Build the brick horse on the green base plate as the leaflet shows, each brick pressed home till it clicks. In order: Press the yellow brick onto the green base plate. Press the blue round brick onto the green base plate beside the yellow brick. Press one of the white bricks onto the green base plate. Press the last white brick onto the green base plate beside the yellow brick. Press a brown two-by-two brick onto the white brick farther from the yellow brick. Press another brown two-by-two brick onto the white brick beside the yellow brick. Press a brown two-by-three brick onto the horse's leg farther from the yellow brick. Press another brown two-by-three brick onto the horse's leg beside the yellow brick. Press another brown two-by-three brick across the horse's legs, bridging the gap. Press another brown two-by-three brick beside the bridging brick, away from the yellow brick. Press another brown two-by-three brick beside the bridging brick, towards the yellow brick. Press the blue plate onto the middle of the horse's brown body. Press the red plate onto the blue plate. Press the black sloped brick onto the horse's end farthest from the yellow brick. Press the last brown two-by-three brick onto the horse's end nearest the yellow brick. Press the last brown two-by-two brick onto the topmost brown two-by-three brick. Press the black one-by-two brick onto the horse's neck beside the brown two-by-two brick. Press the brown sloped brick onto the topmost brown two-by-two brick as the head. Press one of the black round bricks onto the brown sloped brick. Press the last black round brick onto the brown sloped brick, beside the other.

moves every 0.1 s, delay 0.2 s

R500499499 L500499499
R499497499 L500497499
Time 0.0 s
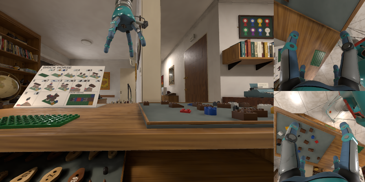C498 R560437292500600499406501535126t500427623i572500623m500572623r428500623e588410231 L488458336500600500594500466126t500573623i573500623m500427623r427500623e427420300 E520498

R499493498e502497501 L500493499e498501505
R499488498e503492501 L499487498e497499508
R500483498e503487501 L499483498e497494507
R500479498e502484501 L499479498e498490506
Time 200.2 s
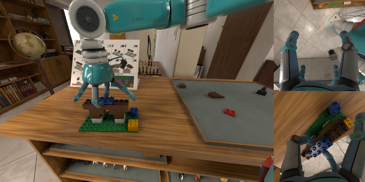C527 R475546316501600501499501400026t500480611i597500607m500520610r408500612e543480337 L401447226501600500581500559126t500573623i573500623m500427623r427500623e386428165 E465528

R501504499
R501506499
R501507499
R501508500
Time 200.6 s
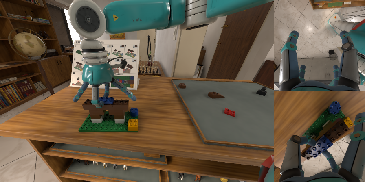C527 R475546317501600502499502400027t500480610i597500607m500520610r408500612e543481337 L401447226501600500581500559126t500573623i573500623m500427623r427500623e386428165 E465528

R501508500
hold
R501502499
R501499499
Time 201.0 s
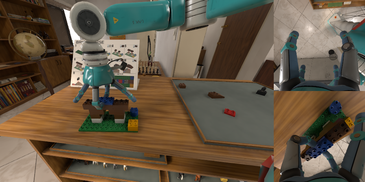C527 R475547317501600501499501400025t500482607i597500607m500520609r408500612e543481337 L401447226501600500581500559126t500573623i573500623m500427623r427500623e386428165 E465528

hold
hold
hold
Rt500509495m500485491r497500497
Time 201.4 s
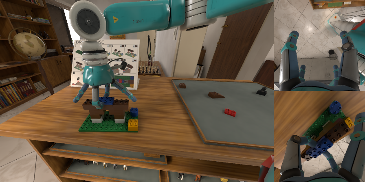C527 R475547316501600501499501400025t500482608i597500607m500520610r407500612e543481336 L401447226501600500581500559126t500573623i573500623m500427623r427500623e386428165 E465528

Rt500500499i499500500m500499500r499500500
Rt500498500i499500500m500501500
Rt500497500i501500500m500502500
Rt500497501m500503500
Rt500494502i502500499m500506500
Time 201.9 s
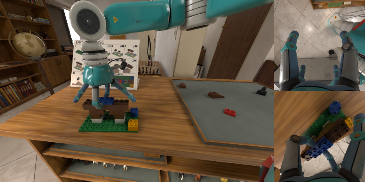C527 R475547316502600501499501400028t500480608i594500609m500522611r408500612e543481336 L401447226501600500581500559126t500573623i573500623m500427623r427500623e386428165 E465528

Rt500493503i499500501r498500498
Rt500495502r497500498
hold
Rm500501501r498500498
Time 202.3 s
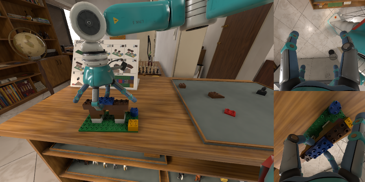C527 R475547316502600501499501400040t500473610i597500608m500527610r407500611e543481336 L401447226501600500581500559126t500573623i573500623m500427623r427500623e386428165 E465528

R501496500
R501492500
R500488500
R499486499499500501500
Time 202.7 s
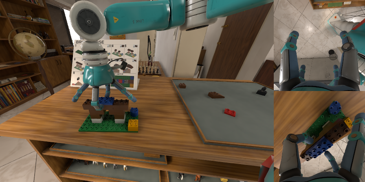C527 R475547316502600501499501400043t500472611i597500608m500528611r405500609e543481336 L401447226501600500581500559126t500573623i573500623m500427623r427500623e386428165 E465528

R499489499
R500494499499500501500
hold
hold
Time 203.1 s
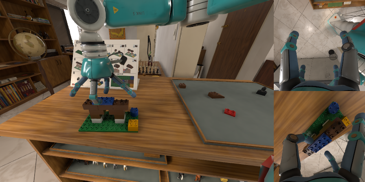C527 R475542316500600500499500400043t500472611i597500608m500528611r404500608e544479337 L401447226501600500581500559126t500573623i573500623m500427623r427500623e386428165 E465528

Rt500505501m500495500
Rt500513501m500488500
Rm500488500
Rt500510500m500487500
Rt500499498i499500501m500496497
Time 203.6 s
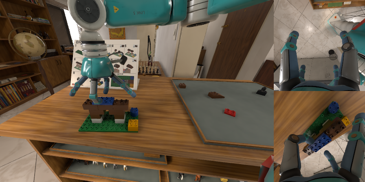C527 R475542316500600500499500400030t500480612i597500608m500522612r404500608e544479337 L401447226501600500581500559126t500573623i573500623m500427623r427500623e386428165 E465528

Rt500506494i496500503m500487491r502500502
Rt500502500i499500500m500497500r499500500
hold
Rt500501503i502500498
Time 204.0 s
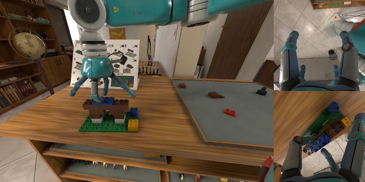C527 R475542316500600500499500400012t500486608i595500610m500511607r405500609e544479337 L401447226501600500581500559126t500573623i573500623m500427623r427500623e386428165 E465528

Rt500505497i501500500m500492495r503500502
Rt500500499i501500500m500499500r501500500
Rt500500501m500501501
hold
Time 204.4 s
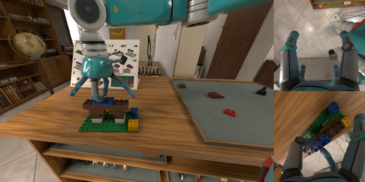C527 R475542316500600500499500400005t500490609i596500608m500508609r405500609e544479337 L401447226501600500581500559126t500573623i573500623m500427623r427500623e386428165 E465528

R500501500r499500500
R500504500r501500501
R501505499r500500501
R501505499
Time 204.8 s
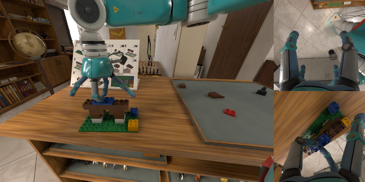C527 R475543316500600500499500400009t500488611i596500609m500511611r404500608e544479337 L401447226501600500581500559126t500573623i573500623m500427623r427500623e386428165 E465528

R501508499r499500499
R501512498t500498502
R501516498
R501518498t500497503m500501501
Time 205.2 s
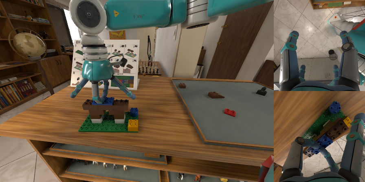C527 R474544317500600500498500400007t500490608i596500609m500511610r404500609e544480337 L401447226501600500581500559126t500573623i573500623m500427623r427500623e386428165 E465528

Rt500500501i499500501m500498501r501500501
R501514498t500504500i497500503m500493499r503500503
R501507498t500509497i495500504m500488494r505500504
R501498497t500511497i493500505m500485490r505500504
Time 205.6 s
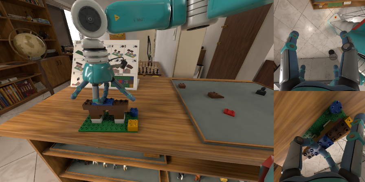C527 R474546317499600501498501400005t500489606i596500609m500507605r404500609e543481337 L401447226501600500581500559126t500573623i573500623m500427623r427500623e386428165 E465528

R501492497t500508498i495500504m500490493r505500504
R501488498t500505499i495500504m500493495r505500504
R501487499t500494505i507500495m500508505r495500496
R501489499
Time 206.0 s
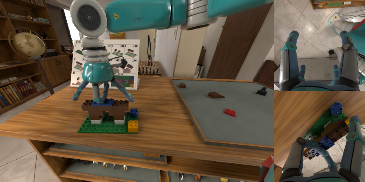C527 R475544316500600500499500400000t500494606i590500614m500503606r410500613e544480337 L401447226501600500581500559126t500573623i573500623m500427623r427500623e386428165 E465528

R500493499
Ri503500497
Ri503500497m500502501
R501497499t500494500i503500497m500507501r499500499
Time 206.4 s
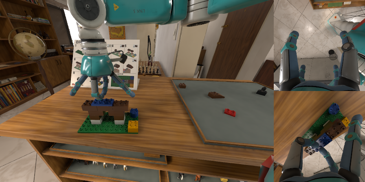C527 R475541316500600500499500400008t500488611i594500611m500510610r405500610e544478337 L401447226501600500581500559126t500573623i573500623m500427623r427500623e386428165 E465528

R501493499t500486501i502500498m500515501
R502488499t500485500m500516500
R508482499500501500500t500489500
R518478499500503500500i502500498
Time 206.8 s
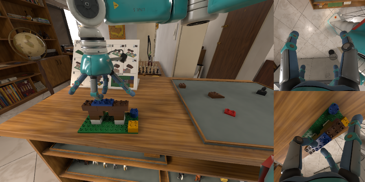C527 R475539316500600500499500400026t500480612i593500611m500519611r404500609e544477337 L401447226501600500581500559126t500573623i573500623m500427623r427500623e386428165 E465528

R533480499500505500500i502500498
R546485501500506500500
R552492505500507500500i502500498
R552497509500508500500i502500498
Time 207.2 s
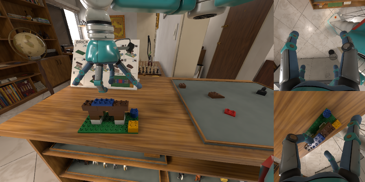C527 R482532316500600500494500400042t500472611i592500612m500527611r404500608e551473339 L401447226501600500581499559126t500573623i573500623m500427623r427500623e386428165 E465528

R551501513500508500500i502500498
R550503515500508500500
R549505516500509499500
R548506517500510499500i504500497
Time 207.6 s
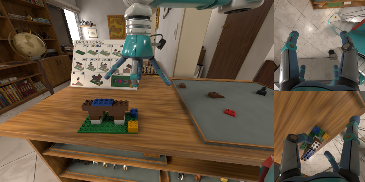C527 R507531321499600500482500402043t500472611i590500614m500528611r404500608e581469337 L401447226501600500581499559126t500573623i573500623m500427623r427500623e386428165 E465528

R548507518500510500500
R549508518500510500500
R549508516500510500500i503500497
R549508515500510500500i503500497
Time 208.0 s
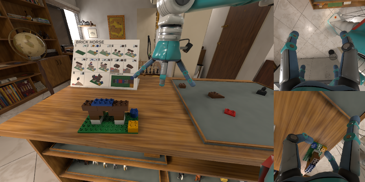C527 R528534329499600500467500405043t500472611i592500612m500528611r404500608e602465329 L401447226501600500581499559126t500573623i573500623m500427623r427500623e386428165 E465528

R550508513500510499500i503500497
R551507510500511499500i502500498
R551506505500510500500
R552505501500509500500
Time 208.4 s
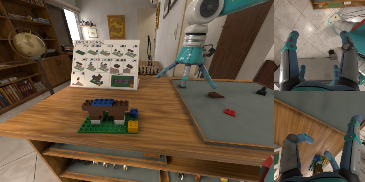C527 R550538335500600500453500412043t500472611i593500612m500528611r404500608e617457316 L401447226501600500581500559126t500573623i573500623m500427623r427500623e386428165 E465528

R552504495500509500500i502500498
R551503490500509500500i502500498
R549503484500508500500i502500498e512477464
R545505480500507500500
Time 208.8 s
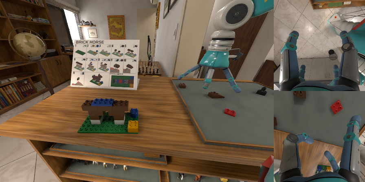C527 R572541334500600500441500419043t500472611i591500613m500528611r404500608e625446300 L401447226501600500581500559126t500573623i573500623m500427623r427500623e386428165 E465528

R537510480500505500500
R528513482500504499500i504500497
R517514489500503499500
R509513494500502500500
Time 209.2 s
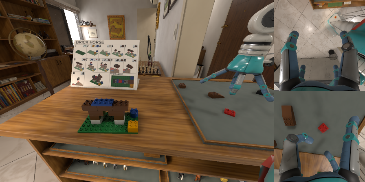C527 R590544327500600500434500425043t500472611i590500614m500528611r404500608e627439290 L401447226501600500581500559126t500573623i573500623m500427623r427500623e386428165 E465528

R503509498i503500497
R501504499i503500497
R500501500i503500497
Ri502500498
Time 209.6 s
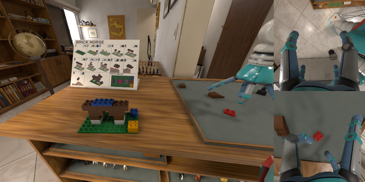C527 R593549324500600500432500427043t500472611i593500611m500528611r404500608e627440291 L401447226501600500581500559126t500573623i573500623m500427623r427500623e386428165 E465528

hold
hold
Ri504500496
hold
hold
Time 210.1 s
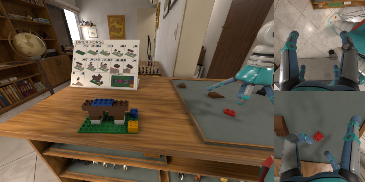C527 R593549324500600500432500427043t500472611i592500612m500528611r404500608e627440291 L401447226501600500581500559126t500573623i573500623m500427623r427500623e386428165 E465528

R499499500
hold
hold
R499510501
R497521502
